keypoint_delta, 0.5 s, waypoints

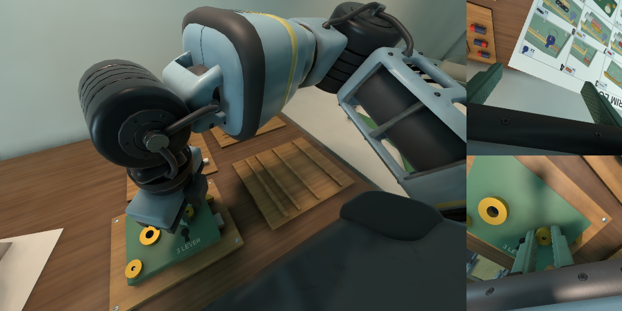R -85 282 118, -2 100 1, 21 -1 98, 20. L -376 21 -3, -19 91 37, -89 0 -45, 110. Base. Head -27 48. Camera 338, 0 74 67, 100 0 0

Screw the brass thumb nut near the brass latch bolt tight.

R500500500503500520497500480 B500500500 E500500
